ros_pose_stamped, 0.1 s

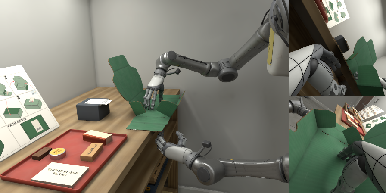R 621 -116 866, 2 3 -100, 7 100 3, 104, tips 9 -10 133, 24 112 135, 7 113 135, -11 113 131. L 463 101 817, 47 -86 21, -88 -48 0, 48, tips 13 -19 134, 25 -83 135, 7 -83 136, -12 -84 132. Base. Camera 126 950 1226, 45 -85 -26, -89 -46 -4
right_pose: {position: {x: 0.6214, y: -0.1162, z: 0.8656}, orientation: {x: 0.035, y: 0.999, z: 0.016, w: 0.007}}
right_gripper: {position: 0.1037}
right_thumb: {thumb_x: 0.0087, thumb_y: -0.0102, thumb_z: 0.1330}
right_index: {index_x: 0.0244, index_y: 0.1122, index_z: 0.1348}
right_middle: {middle_x: 0.0067, middle_y: 0.1131, middle_z: 0.1347}
right_ring: {ring_x: -0.0114, ring_y: 0.1132, ring_z: 0.1313}
left_pose: {position: {x: 0.4626, y: 0.1009, z: 0.8174}, orientation: {x: 0.540, y: -0.319, z: 0.670, w: 0.397}}
left_gripper: {position: 0.0478}
left_thumb: {thumb_x: 0.0134, thumb_y: -0.0192, thumb_z: 0.1338}
left_index: {index_x: 0.0246, index_y: -0.0831, index_z: 0.1353}
left_middle: {middle_x: 0.0068, middle_y: -0.0833, middle_z: 0.1357}
left_ring: {ring_x: -0.0116, ring_y: -0.0837, ring_z: 0.1317}
base: {forward: 0.0000, left: 0.0000, turn_left: 0.000}

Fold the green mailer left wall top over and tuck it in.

right_pose: {position: {x: 0.6204, y: -0.1165, z: 0.8529}, orientation: {x: 0.033, y: 0.999, z: 0.009, w: 0.000}}
right_gripper: {position: 0.0920}
right_thumb: {thumb_x: 0.0097, thumb_y: -0.0042, thumb_z: 0.1340}
right_index: {index_x: 0.0248, index_y: 0.1119, index_z: 0.1345}
right_middle: {middle_x: 0.0063, middle_y: 0.1110, middle_z: 0.1363}
right_ring: {ring_x: -0.0114, ring_y: 0.1130, ring_z: 0.1314}
left_pose: {position: {x: 0.4633, y: 0.1009, z: 0.8164}, orientation: {x: 0.542, y: -0.318, z: 0.669, w: 0.396}}
left_gripper: {position: 0.0476}
left_thumb: {thumb_x: 0.0129, thumb_y: -0.0190, thumb_z: 0.1338}
left_index: {index_x: 0.0246, index_y: -0.0833, index_z: 0.1353}
left_middle: {middle_x: 0.0068, middle_y: -0.0834, middle_z: 0.1357}
left_ring: {ring_x: -0.0116, ring_y: -0.0835, ring_z: 0.1317}
base: {forward: 0.0001, left: -0.0001, turn_left: -0.001}
